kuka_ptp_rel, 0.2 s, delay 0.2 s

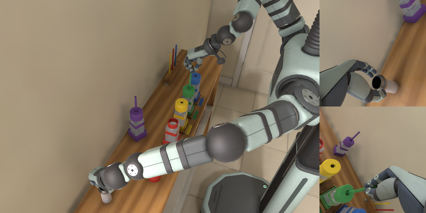R joints 139 7 69 121 67 4 10, 440 -6 258, 8 -10 -99, 98 18 6, 0, tips 13 33 104, 19 41 105, 6 47 106, -9 35 51. L joints 113 58 24 60 9 -33 -80, 567 513 95, 1 1 -100, -94 35 0, 43, tips 13 -12 104, 20 -67 105, 5 -67 105, -8 -34 56. Torso joints 788. Base. Camera 245 875 875, 26 -69 -68, -93 -37 2

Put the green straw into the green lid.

R: PTP_REL {A1 -1.10, A2 -0.70, A3 -0.89, A4 0.14, A5 -0.33, A6 1.53, A7 0.68}
L: PTP_REL {A1 0.07, A2 0.00, A3 -0.03, A4 0.03, A5 0.04, A6 0.00, A7 -0.01}
L: GRIP(43.0)
